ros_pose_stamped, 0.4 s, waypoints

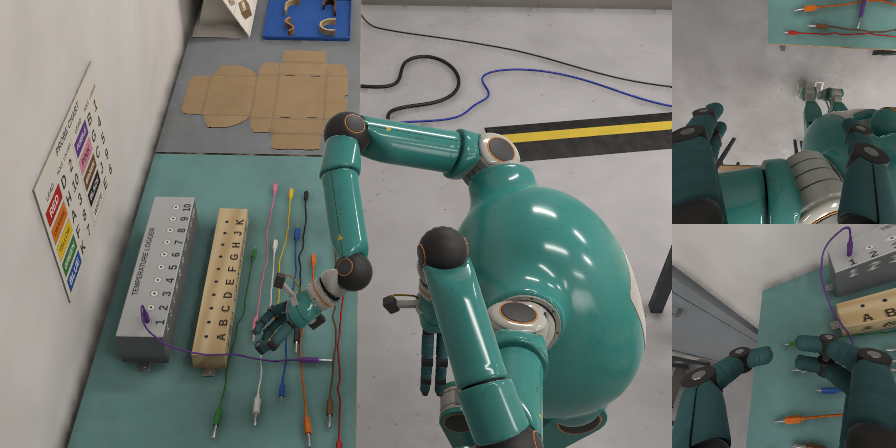R 536 161 192, 77 26 -58, 4 -93 -37, 21, tips 0 -20 130, 12 19 131, -12 18 131. L 224 291 350, 0 0 -100, 0 -100 0, 126, tips 0 75 145, 12 -74 147, -12 -74 147. Base. Camera 349 1159 1449, 3 -73 -69, -100 -4 0
right_pose: {position: {x: 0.5365, y: 0.1606, z: 0.1922}, orientation: {x: -0.887, y: 0.065, z: -0.420, w: 0.180}}
right_gripper: {position: 0.0213}
right_thumb: {thumb_x: 0.0000, thumb_y: -0.0198, thumb_z: 0.1296}
right_index: {index_x: 0.0115, index_y: 0.0187, index_z: 0.1309}
right_middle: {middle_x: -0.0115, middle_y: 0.0185, middle_z: 0.1305}
left_pose: {position: {x: 0.2239, y: 0.2908, z: 0.3496}, orientation: {x: 1.000, y: 0.000, z: -0.002, w: 0.002}}
left_gripper: {position: 0.1261}
left_thumb: {thumb_x: 0.0000, thumb_y: 0.0751, thumb_z: 0.1454}
left_index: {index_x: 0.0115, index_y: -0.0741, index_z: 0.1465}
left_middle: {middle_x: -0.0115, middle_y: -0.0741, middle_z: 0.1465}
base: {forward: 0.0000, left: 0.0000, turn_left: 0.000}

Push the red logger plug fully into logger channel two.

right_pose: {position: {x: 0.4604, y: 0.2121, z: 0.1599}, orientation: {x: -0.879, y: 0.308, z: -0.353, w: 0.093}}
right_thumb: {thumb_x: 0.0000, thumb_y: -0.0197, thumb_z: 0.1296}
right_index: {index_x: 0.0115, index_y: 0.0195, index_z: 0.1310}
right_middle: {middle_x: -0.0115, middle_y: 0.0188, middle_z: 0.1305}
left_pose: {position: {x: 0.2239, y: 0.2908, z: 0.3496}, orientation: {x: 1.000, y: 0.000, z: -0.002, w: 0.003}}
base: {forward: 0.0000, left: -0.0001, turn_left: 0.000}
